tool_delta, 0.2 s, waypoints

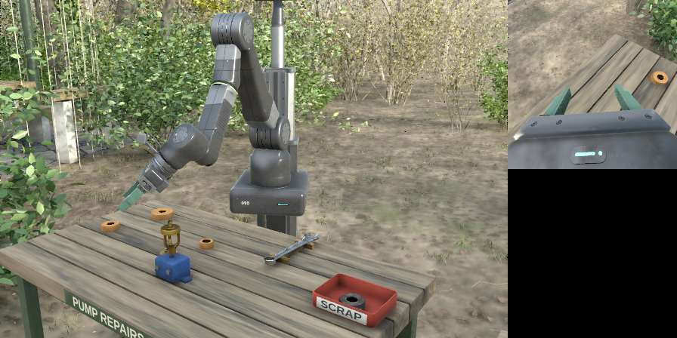R -334 393 1197, -74 67 -8, -11 -1 99, 83. Base. Camera 570, 0 25 97, 100 1 0

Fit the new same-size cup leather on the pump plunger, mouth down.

R512555530490500509500 B500500500
